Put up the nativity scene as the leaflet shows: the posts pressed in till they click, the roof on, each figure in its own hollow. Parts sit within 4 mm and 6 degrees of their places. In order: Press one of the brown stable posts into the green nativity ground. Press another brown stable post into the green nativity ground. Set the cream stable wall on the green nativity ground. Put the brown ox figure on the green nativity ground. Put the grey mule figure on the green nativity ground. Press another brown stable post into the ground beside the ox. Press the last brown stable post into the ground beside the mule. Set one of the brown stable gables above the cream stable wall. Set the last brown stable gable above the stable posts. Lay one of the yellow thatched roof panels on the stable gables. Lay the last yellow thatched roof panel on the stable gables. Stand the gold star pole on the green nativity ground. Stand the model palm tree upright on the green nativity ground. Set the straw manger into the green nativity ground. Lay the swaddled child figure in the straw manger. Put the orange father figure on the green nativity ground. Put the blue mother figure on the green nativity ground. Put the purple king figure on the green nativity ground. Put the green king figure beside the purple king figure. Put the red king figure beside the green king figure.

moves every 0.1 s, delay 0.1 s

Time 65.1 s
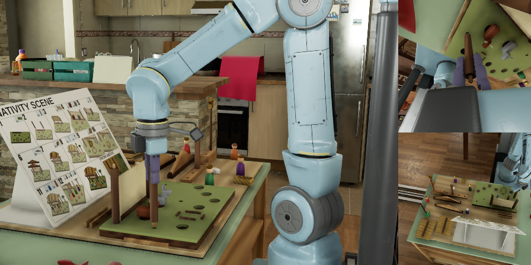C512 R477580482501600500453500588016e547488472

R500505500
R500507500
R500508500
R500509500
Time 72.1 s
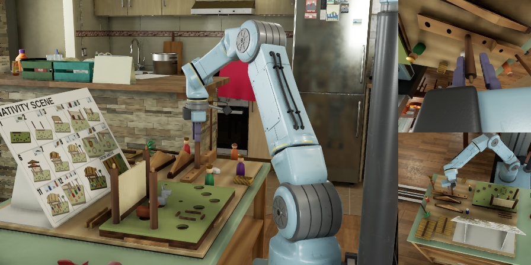C512 R499585600500600499478501598018e536509532

hold
R500499500
R500494500
R500488499
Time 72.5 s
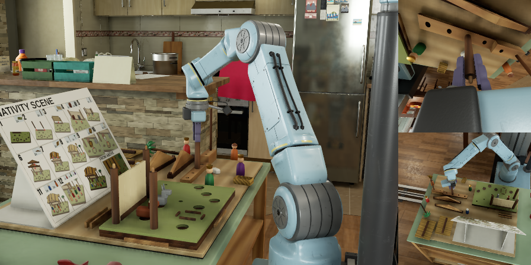C512 R499585600500600499478501598016e536509532

R500482494
R498479486
R496484471
R495494458
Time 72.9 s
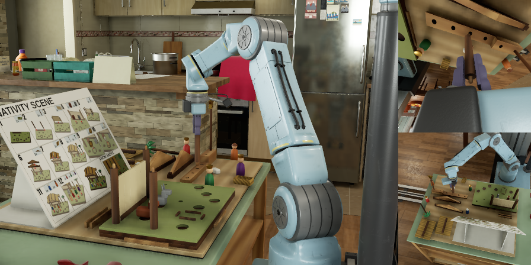C512 R498577595500600499478501598016e537504525

R494499451
R493499448
R494499447500500500500
R494500447
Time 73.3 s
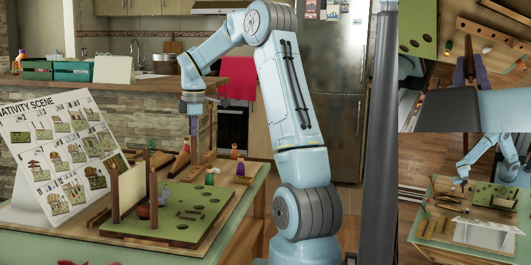C512 R496576576500600499478501598016e539497513

R493500447
R493500447
R493500447
R493500449
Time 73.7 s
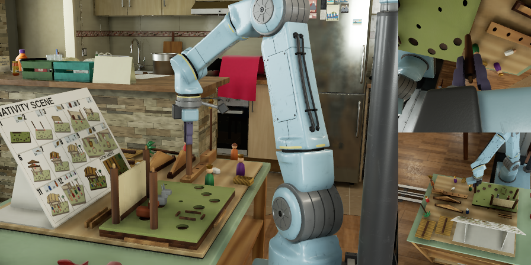C512 R493576550500600500478500598016e543491493

R493500450
R495500453
R496501463
R496503473
